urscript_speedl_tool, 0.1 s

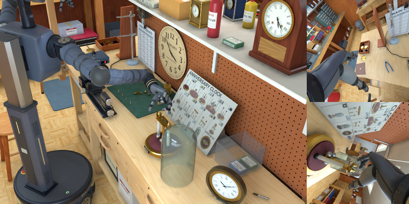R 35 914 1351, -18 41 -89, 98 0 -20, 69, tips 15 -1 126, 20 97 127, 4 69 119, -10 40 66, -22 39 60. L -582 655 2196, 0 100 0, -48 0 -88, 96, tips 15 12 123, 21 -106 124, 4 -106 125, -13 -107 122, -28 -104 102. Base. Camera 1111, 0 54 84, 100 0 0

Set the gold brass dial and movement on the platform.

speedl(in_tool([0.000, 0.000, 0.000, 0.00, 0.00, 0.00]), a=5) # right
rq_move(0) # right
set_thumb([0.000, 0.000, 0.000]) # right
set_index([0.012, 0.017, -0.006]) # right
set_middle([0.000, 0.000, 0.000]) # right
set_ring([0.000, 0.000, 0.000]) # right
set_little([0.000, 0.000, 0.000]) # right
speedl(in_tool([0.000, 0.000, 0.000, 0.00, 0.00, 0.00]), a=5) # left
rq_move(0) # left
set_thumb([0.000, 0.000, 0.000]) # left
set_index([0.000, 0.000, 0.000]) # left
set_middle([0.000, 0.000, 0.000]) # left
set_ring([0.000, 0.000, 0.000]) # left
set_little([0.000, 0.000, 0.000]) # left
set_base([0.000, 0.000, 0.00])
